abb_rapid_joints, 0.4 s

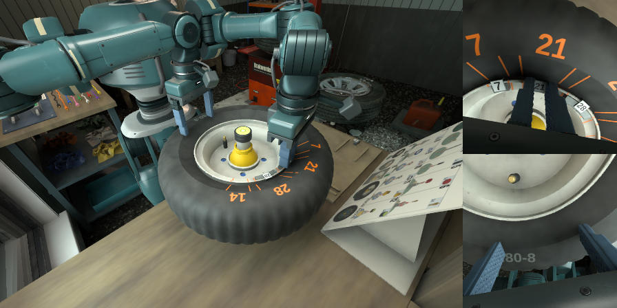R joints 100 14 -87 112 -79 92 -102, 323 16 227, 0 0 -100, 36 -93 0, 90. L joints 97 20 -92 69 -84 93 -111, 558 104 215, -1 0 -100, 35 -94 0, 14. Torso joints 435. Base. Camera 780 -166 526, -64 39 -66, 56 83 -6
T_ROB_R: MoveAbsJ [99.7,13.7,-86.6,112.5,-79.0,91.6,-101.7], vmax, fine, tool0;
T_ROB_R: g_MoveTo 90.4;
T_ROB_L: MoveAbsJ [96.9,20.0,-91.7,68.6,-84.0,93.2,-110.7], vmax, fine, tool0;
T_ROB_L: g_MoveTo 14.4;
Set_torso [435.3];
Set_base [0.0,0.0,0.0];

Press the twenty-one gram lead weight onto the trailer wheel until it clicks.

T_ROB_R: MoveAbsJ [99.7,13.7,-86.7,112.5,-79.2,91.6,-101.7], vmax, fine, tool0;
T_ROB_L: MoveAbsJ [96.9,19.8,-91.7,68.2,-83.9,93.4,-110.9], vmax, fine, tool0;
T_ROB_L: g_MoveTo 24.4;
Set_torso [436.2];
Set_base [0.1,-0.1,0.0];
